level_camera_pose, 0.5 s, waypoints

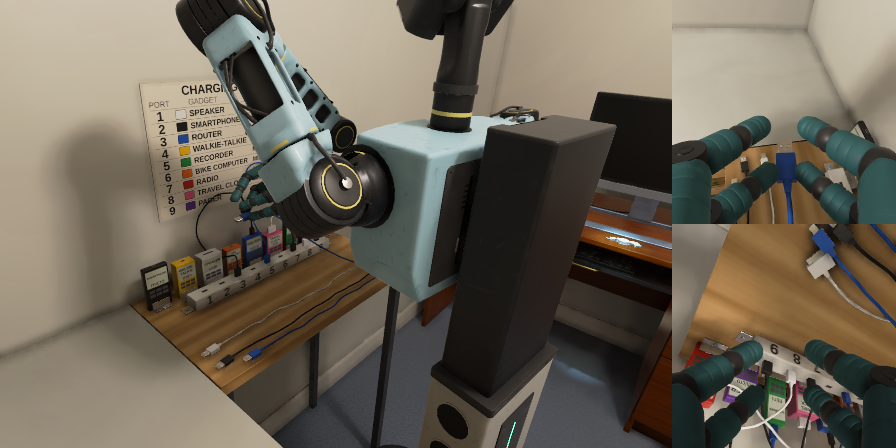R 87 442 1027, -41 91 5, -11 0 -99, 27, tips 19 -22 131, 19 22 131, -19 22 131, -19 -22 131. L -150 295 699, -70 55 -46, -61 -10 79, 17, tips 18 17 131, 19 -17 131, -19 -11 130, -19 16 131. Base. Camera 579, 2 42 91, 100 -5 0
R522611507459591505489500401027t500500500i500500500m500500500r500500500 L463574425430555454439490579017t500500500i500500500m500500500r500500500 B500500500

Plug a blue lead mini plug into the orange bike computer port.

R521611506459591505489500401027 L463541435427561468448483584017i500500499m500515493r500485494
